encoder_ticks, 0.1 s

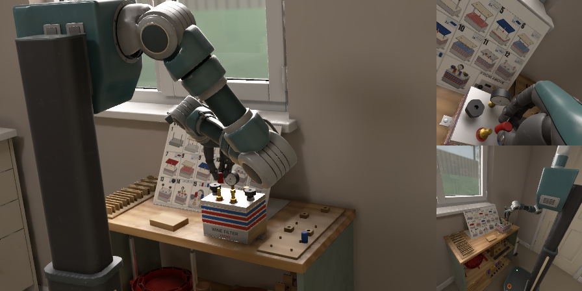R joints 11 34 -48 123 -6 -95 77, 410 -111 191, 0 0 -100, 91 -42 0, 8, tips 15 34 125, 24 57 126, 7 58 125, -10 42 58, -22 40 53. Torso joints 877. Base. Camera -971 -699 701, 89 38 -27, 37 -93 -7
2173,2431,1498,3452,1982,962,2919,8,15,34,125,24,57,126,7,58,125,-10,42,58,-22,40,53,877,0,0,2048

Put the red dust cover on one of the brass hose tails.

2171,2420,1490,3436,1969,969,2925,0,16,41,123,23,52,125,7,55,124,-10,42,59,-22,40,53,877,0,0,2048
